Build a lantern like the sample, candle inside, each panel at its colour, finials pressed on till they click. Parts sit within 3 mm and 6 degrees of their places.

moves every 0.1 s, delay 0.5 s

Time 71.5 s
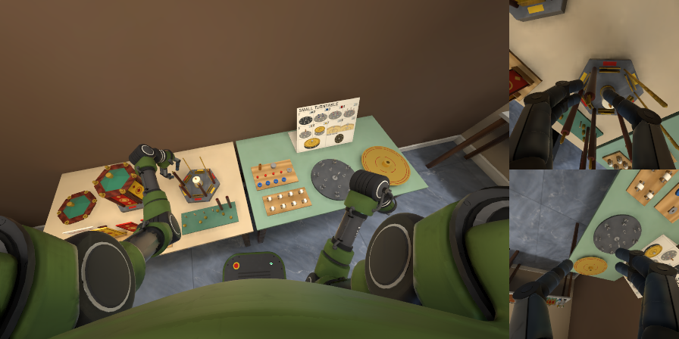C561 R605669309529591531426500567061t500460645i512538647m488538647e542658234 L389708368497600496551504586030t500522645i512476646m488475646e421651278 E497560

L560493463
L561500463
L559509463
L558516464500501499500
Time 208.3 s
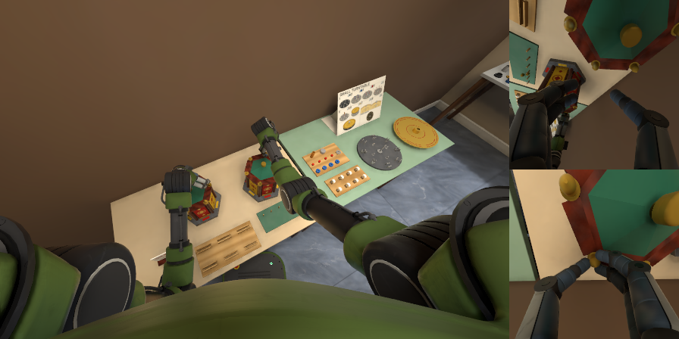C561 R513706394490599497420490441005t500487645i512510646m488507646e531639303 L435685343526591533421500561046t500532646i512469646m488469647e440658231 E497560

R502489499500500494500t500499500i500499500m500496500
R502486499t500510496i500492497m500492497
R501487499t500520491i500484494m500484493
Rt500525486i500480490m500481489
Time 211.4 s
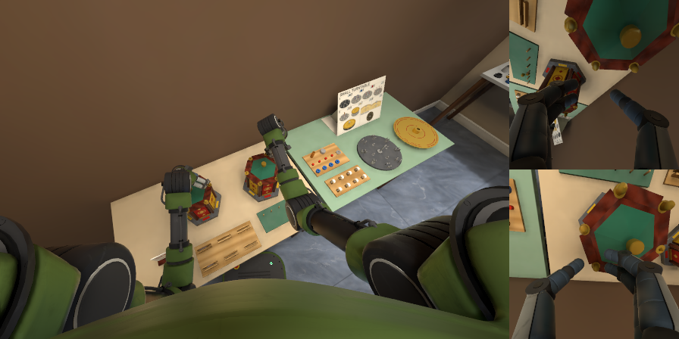C561 R525692380495600497422494437029t500477645i512522647m488522647e539651287 L435684343526591533421500561046t500532646i512469646m488469647e440659231 E497560

R531544458500496500500
R529547460500496500500
R527550463500496500500
R525552464
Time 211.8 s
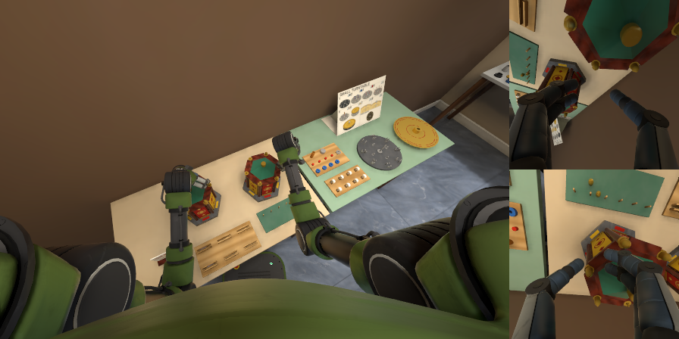C561 R539702362495600496427494432029t500477645i512522647m488522647e545657268 L435685343526591533421500561046t500532646i512469646m488469647e440659231 E497560

R523553466500497500500
R521554468500497500500
R517549474
R512541482
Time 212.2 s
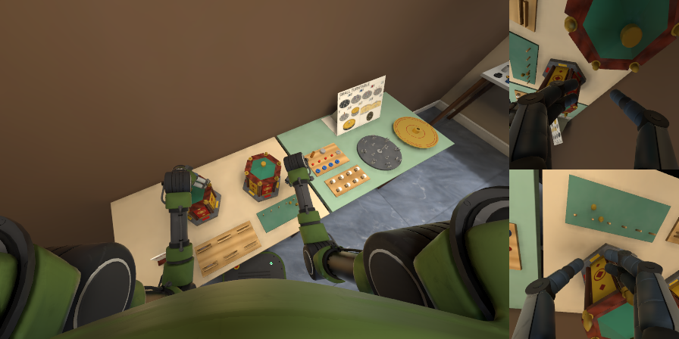C561 R548715351495600495430493429029t500477645i512522647m488522647e549659253 L435684343526591533421500561046t500532646i512469646m488469647e440659231 E497560

R507527490
R503515495
hold
hold
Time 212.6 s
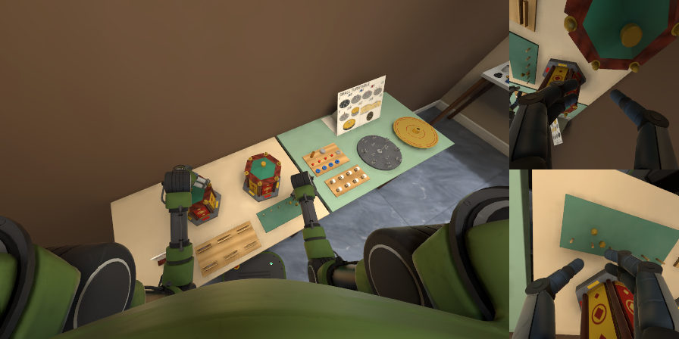C561 R555733340495600495433493427029t500477645i512522647m488522647e549659245 L435685343526591533421500561046t500532646i512469646m488469647e440659231 E497560

hold
hold
hold
R499510500500499500500t500504500i500496500m500496500
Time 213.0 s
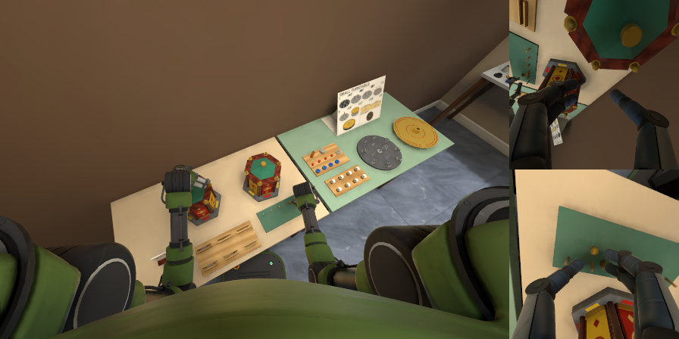C561 R557742337495600495433493426029t500477645i512522647m488522647e549659244 L435685343526591533421500561046t500532646i512469646m488469647e440659231 E497560

R499521500t500505500i500495500m500495500
R499528500i500495500m500495500
R499527499t500505500i500495500m500495500
R499519499t500505500i500495500m500495500
Rt500505500i500495500m500495500
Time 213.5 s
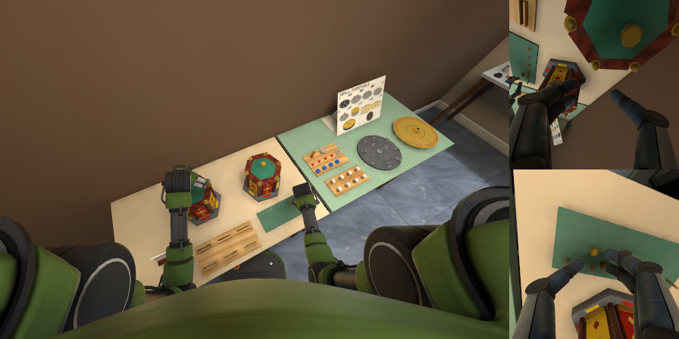C561 R557742336495600495433493426029t500477645i512522647m488522647e549659244 L435685343526591533421500561046t500532646i512469646m488469647e440659231 E497560

R500503499t500505500i500495500m500495500
Rt500504500i500495500m500495500
R500501498t500505500i500495500m500495500
Rt500501500i500500499m500495500
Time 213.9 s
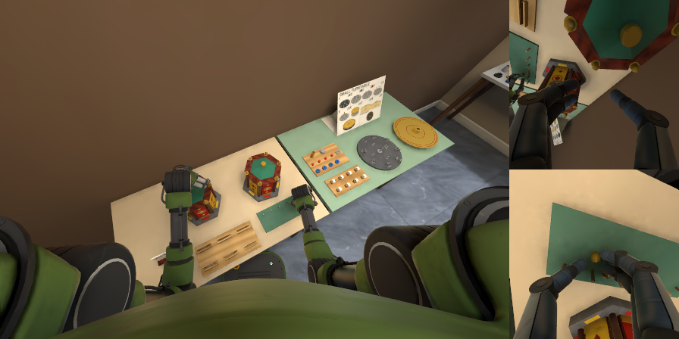C561 R557752336495600494434493426015t500483645i512516647m488516647e549659247 L435685343526591533421500561046t500532646i512469646m488469647e440659231 E497560

Rt500503499i500497499m500498499
R500500498t500506497i500495498m500496498
R500491498t500509496i500492497m500494497
R499479498t500509496
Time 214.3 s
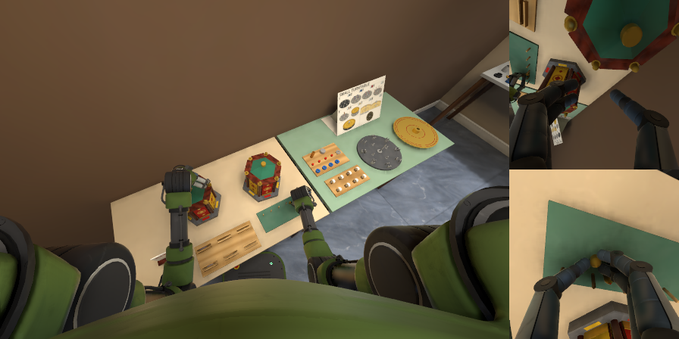C561 R557752337496600495434493426008t500486646i512512647m488511647e549659248 L435685343526591533421500561046t500532646i512469646m488469647e440659231 E497560

R498463500
R494451501
R486442504m500494497
R477438508
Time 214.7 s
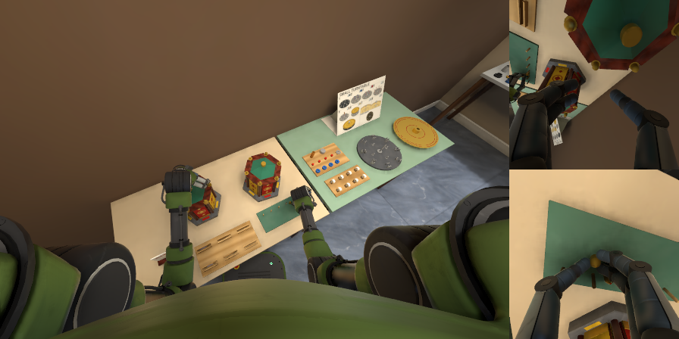C561 R557752337496600495434493426007t500487645i512511647m488510647e549659248 L435685343526591533421500561046t500532646i512469646m488469647e440659231 E497560

R468438511
R463439513
R459441514
R457443516
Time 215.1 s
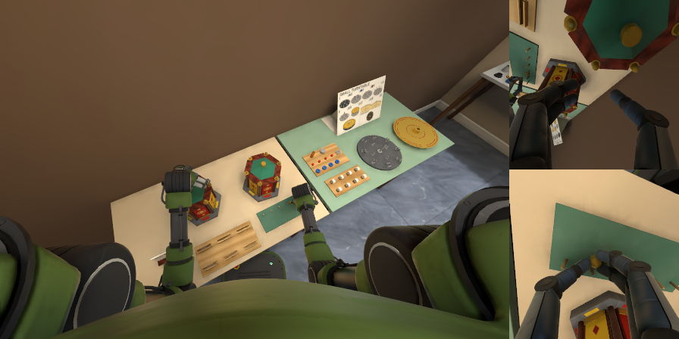C561 R555738337496600495433493426005t500488645i512511647m488510647e549659243 L435684343526591533421500561046t500532646i512469646m488469647e440659231 E497560

R454446516
R451448518
R448453519
R444458521
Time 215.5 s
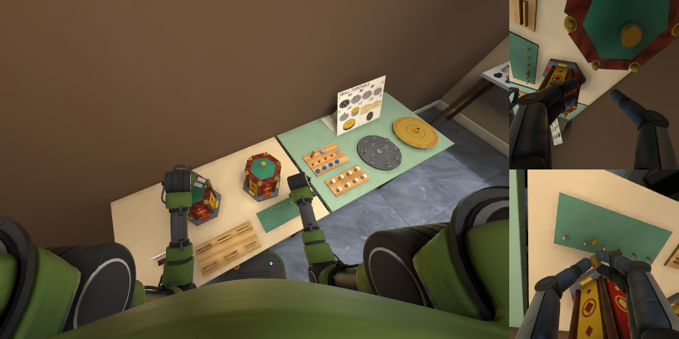C561 R546720341496600495433494426005t500488645i512511647m488510646e550659246 L435685343526591533421500561046t500532646i512469646m488469647e440659231 E497560

R441466522
R438473523
R435484524
R434494524
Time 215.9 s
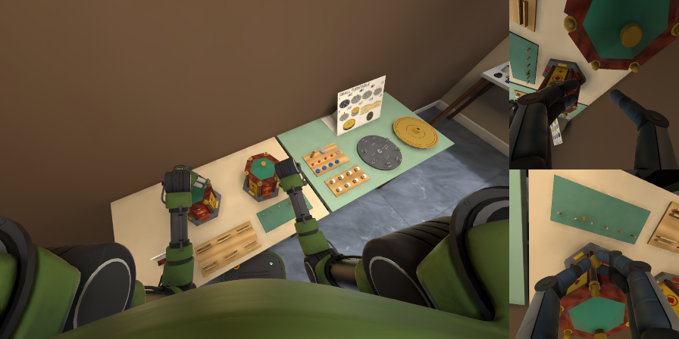C561 R529700348496600495433494426005t500488645i512511647m488510646e546659257 L435685343526591533421500561046t500532646i512469646m488469647e440659231 E497560

R437509523500500501500
R442521521
R457528516
R473527510
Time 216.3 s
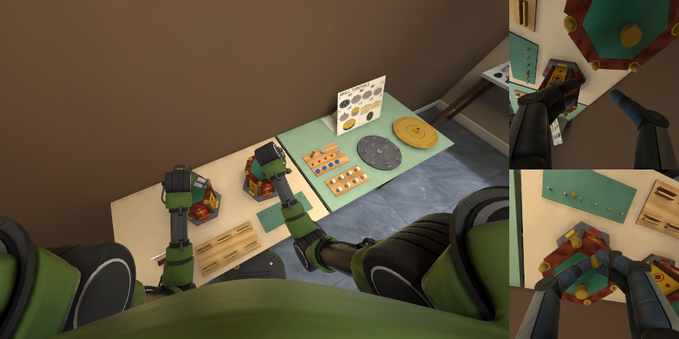C561 R511692355496600495433493426005t500488645i512511647m488510646e538656271 L435685343526591533421500561046t500532646i512469646m488469647e440659231 E497560

R488519504
hold
hold
hold
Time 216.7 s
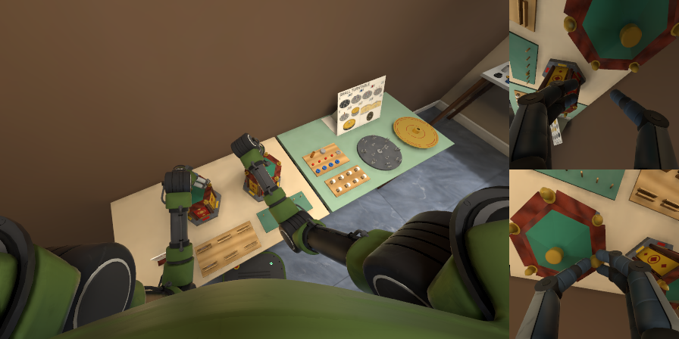C561 R491695363496600494433493426005t500488645i512511647m488510646e527650282 L435685343526591533421500561046t500532646i512469646m488469647e440659231 E497560

hold
hold
R502501499500500501500
R503503499499500502500
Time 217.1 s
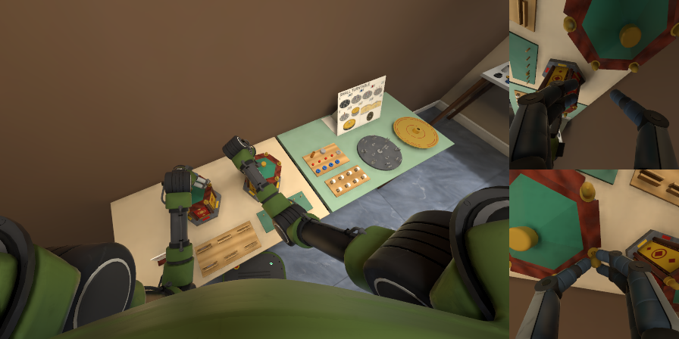C561 R486701364495600494434493426005t500488645i512511647m488510646e526649283 L435685343526591533421500561046t500532646i512469646m488469647e440659231 E497560

R503505499
R502507499499500502500
R501508499
R501509499
R501509499
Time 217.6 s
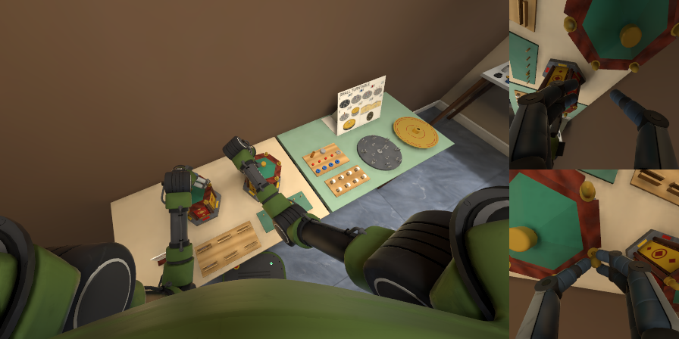C561 R486701365495600495434492426005t500488645i512511647m488510646e526650283 L435685343526591533421500561046t500532646i512469646m488469647e440659231 E497560

R501508499
R501505499
hold
hold
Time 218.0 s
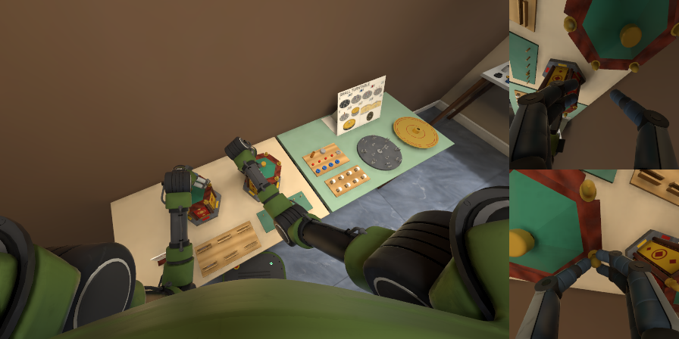C561 R486704365493600493434490426005t500488645i512511647m488510646e526650283 L435685343526591533421500561046t500532646i512469646m488469647e440659231 E497560

hold
hold
hold
hold
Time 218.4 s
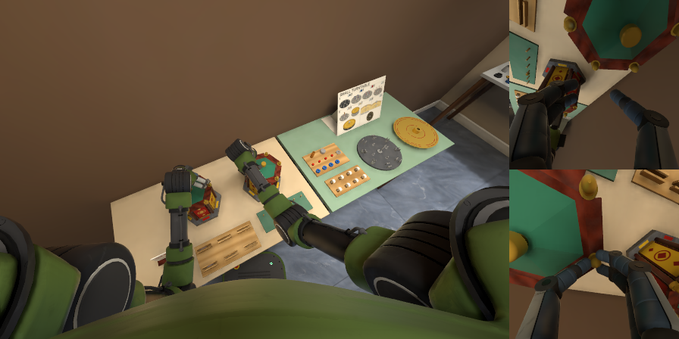C561 R486706365493600493434490426005t500488645i512511647m488510646e527650283 L435685343526591533421500561046t500532646i512469646m488469647e440659231 E497560

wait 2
Rt500504499i500496499m500497499
R501500499t500501500i500499500m500499500
Rt500498500i500502500m500501500
R501499499t500497500i500503500m500503500
R501495499502500498500t500496500i500504500m500504500
R501489499503500496500t500503499i500496499m500497499
R501486499503500496500t500512496i500489497m500490497
R501487499t500519491i500483493m500483493
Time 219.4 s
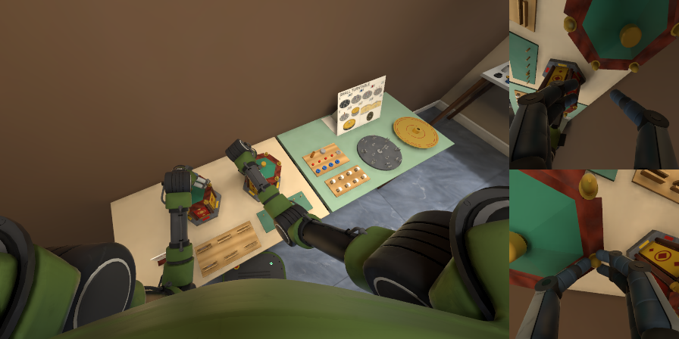C561 R486706365493600494434490426007t500487645i512511647m488510647e527650283 L435685343526591533421500561046t500532646i512469646m488469647e440659231 E497560

Rt500522488i500482491m500481491
R501497500t500515492i500487494m500486494
R501503499t500513493i500488494m500488494
R501507499t500492506i500504504m500504504
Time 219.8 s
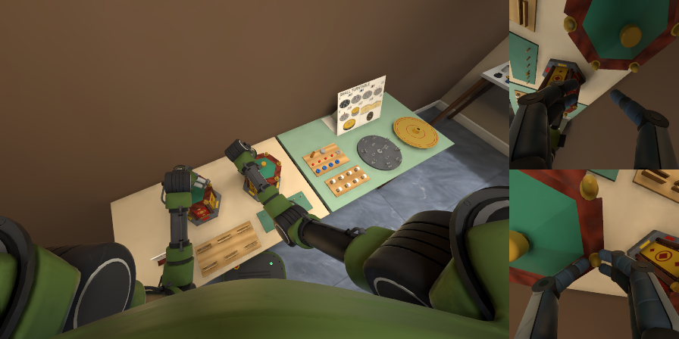C561 R487705365495600495434493426009t500486645i512512647m488512646e526650282 L435685343526591533421500561046t500532646i512469646m488469647e440659231 E497560

R500510499t500494506i500502504m500502504
R500511499i500501503m500501503
R500513498t500500499i500499500m500500499
R501515498t500501499i500501500m500501500
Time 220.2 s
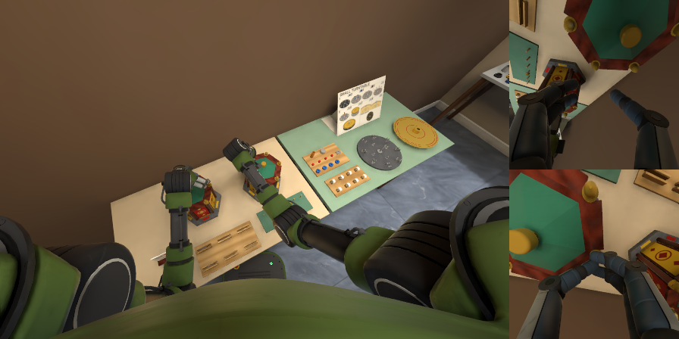C561 R487702365497600496434495425000t500498640i512502643m488502643e526650282 L435685343526591533421500561046t500532646i512469646m488469647e440659231 E497560

Rt500504499i500499500m500499500
L500500501
hold
hold
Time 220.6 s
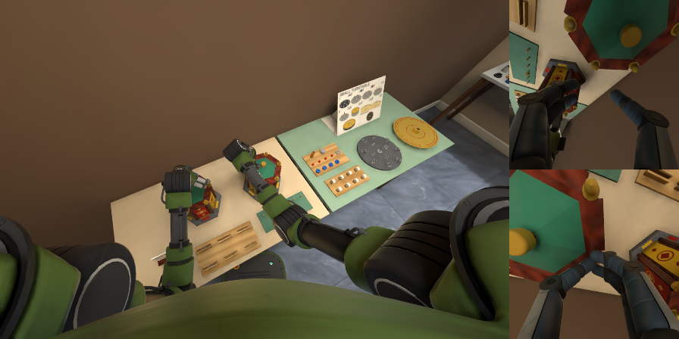C561 R486704366496600497434495425000t500493645i512501645m488501645e525650283 L435685343526591533421500561046t500532646i512469646m488469647e440659231 E497560

hold
R501502498t500502499i500502501m500501501
R502490498499501499500t500495500i500510502m500509502
R506472499499503500500t500486501i500517503m500517503
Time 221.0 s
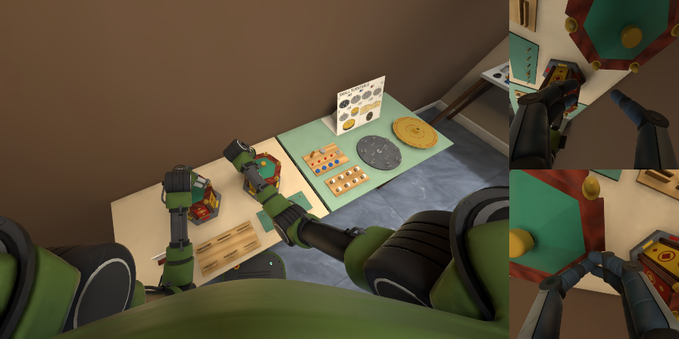C560 R486705366496600497434495425000t500493645i512500644m488501644e525649284 L435685343526591533421500561046t500532646i512469646m488469647e440659232 E497560

R513455499500507500500t500484501i500517502m500520502
R526451501500513501500i500514501m500515501
R538460502499518501500m500508500
R546473504499522501500
R548483505499524501500
R548491504499524501500
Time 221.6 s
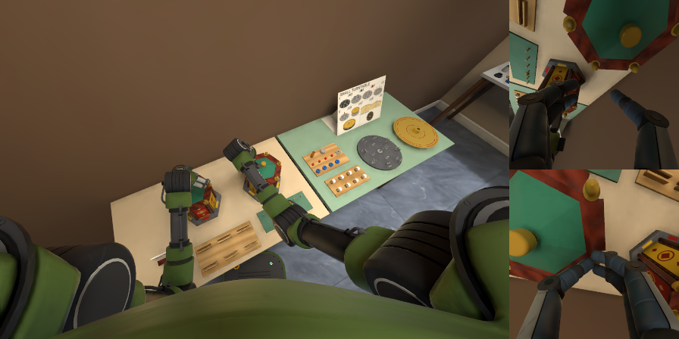C561 R488698365496600496431495427014t500483645i512514646m488514646e526650282 L435685343526591533421501561046t500532646i512469646m488469647e440658230 E497560

R548498503499524501500
R547505500499524501500
R547512498500524501500
R547520495500524501500
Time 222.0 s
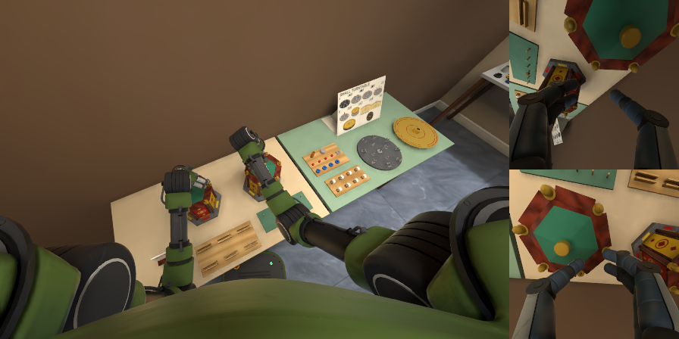C561 R499688367494600497419494442028t500477645i512521647m488522647e530650285 L435684343526591533421500561046t500532646i512469646m488469647e440659231 E497560

R547526493500524501500
R546529490500524501500
R545528487500524502500
R541527483500524501500
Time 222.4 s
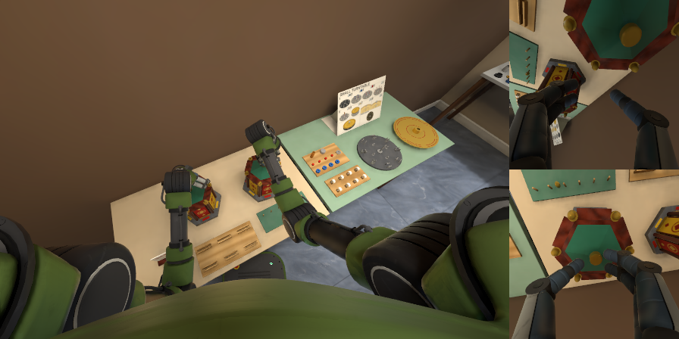C561 R515687367492600498406491466028t500477645i512522647m488522647e535651284 L435685343526591533421500561046t500532646i512469646m488469647e440658230 E497560

R536526481500524501500
R530528479500524500500
R526531479500524501500
R523535480500524501500
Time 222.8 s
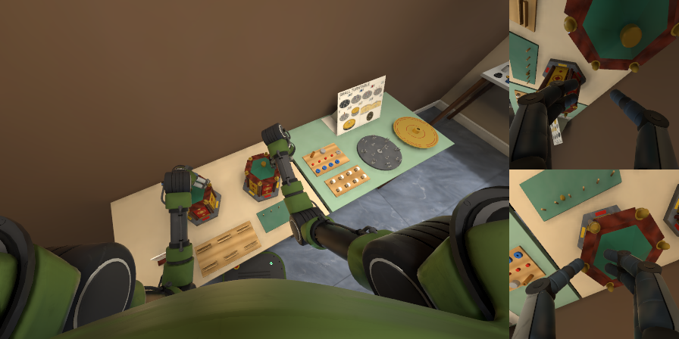C561 R530696365490599501401490493028t500477645i512522647m488522647e541653281 L435685343526591533421500561046t500532646i512469646m488469647e440659231 E497560

R521538481501524501500
R517540482501524500500
R513540483501524500500
R508537481500524500500
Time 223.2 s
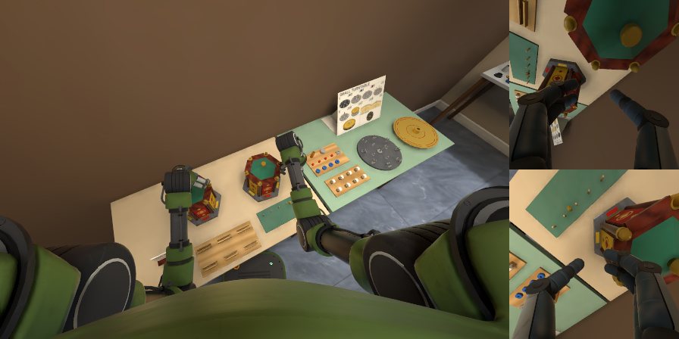C561 R542706359489599504404488524028t500477645i512522647m488522647e545655275 L435685343526591533421500561046t500532646i512469646m488469647e440659231 E497560

R503533479499524500500
R500529476498524499500
R499528475497524498500
R498529474497523498500
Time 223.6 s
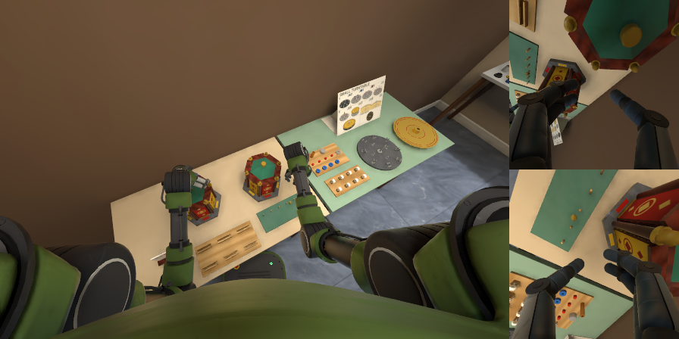C561 R548718354490599507412487546028t500477645i512522647m488522647e547656271 L435685343526591533421500561046t500532646i512469646m488469647e440659231 E497560

R498530474497522499500
R498529479497518499500
R499525485498513500500
R499517491
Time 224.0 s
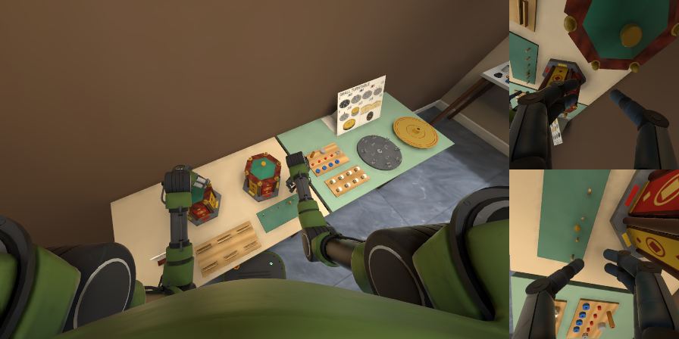C561 R549729347492599509428488569028t500477645i512522647m488522647e547657269 L435685343526591533421500561046t500532646i512469646m488469647e440659231 E497560

R499508495499503500500
hold
R500500499
hold
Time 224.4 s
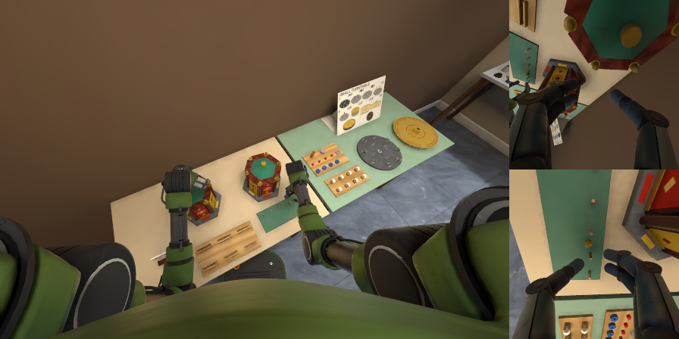C561 R549740339496600507448492585028t500477645i512522647m488522647e548657268 L435685343526591533421500561046t500532646i512469646m488469647e440659231 E497560

hold
R499505499
R499511499501500500500t500504500i500496500m500496500
R499519499t500505500i500495500m500495500
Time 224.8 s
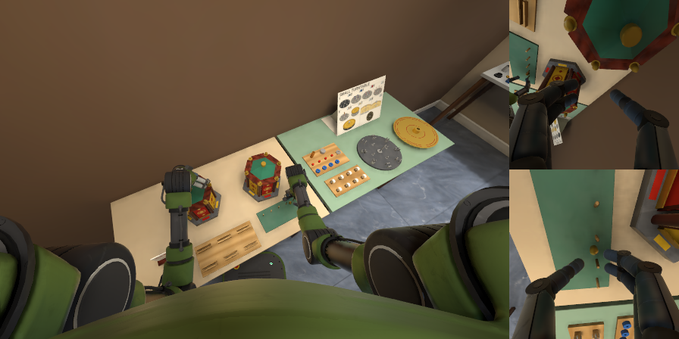C561 R548742338496600506450493587028t500477645i512522647m488522647e548657268 L435685343526591533421500561046t500532646i512469646m488469647e440659231 E497560

R499525499i500495500m500495500
R499524499t500505500i500495500m500495500
R500519499t500505500i500495500m500495500
R500510499t500505500i500495500m500495500
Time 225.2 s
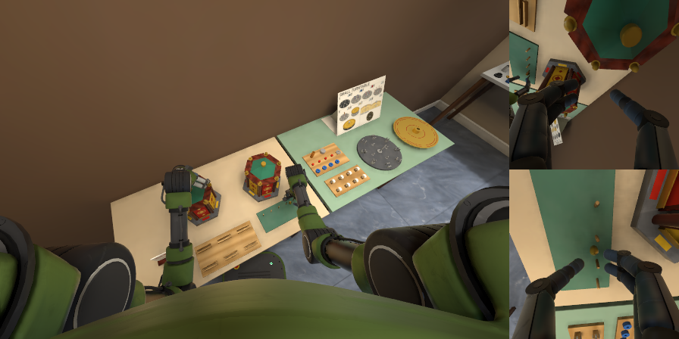C561 R548744338496600506450493586027t500478645i512521647m488522647e548657269 L435685343526591533421500561046t500532646i512469646m488469647e440659231 E497560

Rt500505500i500495500m500495500
R500501498t500505500i500495500m500495500
Rt500499500i500499500m500495500
Rt500499500i500500499m500498500
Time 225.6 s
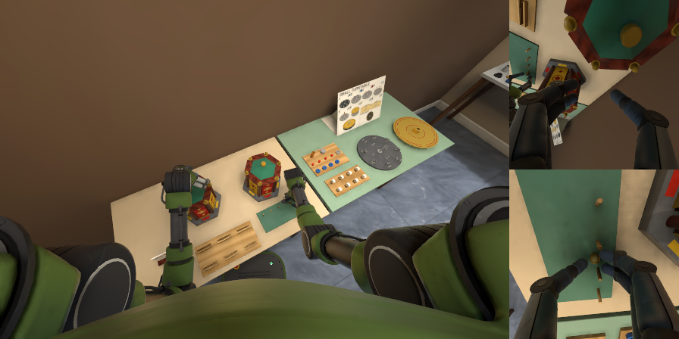C561 R548751338497600506450493586014t500484645i512515647m488515647e547656272 L435685343526591533421500561046t500532646i512469646m488469647e440659231 E497560

Rt500504498i500496498m500498498
Rt500508498i500493498m500497498
R500499499t500510496i500492497m500495497
R500491499t500509497m500495498
